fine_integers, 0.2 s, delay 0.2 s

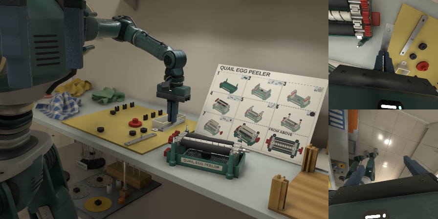R 303 -373 1243, 0 0 -100, 0 -100 0, 110. L 353 366 951, 0 1 -100, -91 41 0, 4. Base. Camera 481 -707 1304, -14 95 -28, 99 16 4
30321,-37262,124317,31390,-3,-17,11000,35287,36642,95059,-16977,26387,87,444,0,0,0

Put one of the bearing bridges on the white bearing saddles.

30316,-37270,124293,31398,-2,-10,11000,38654,28905,98778,-18872,25102,64,1,19,7,-2
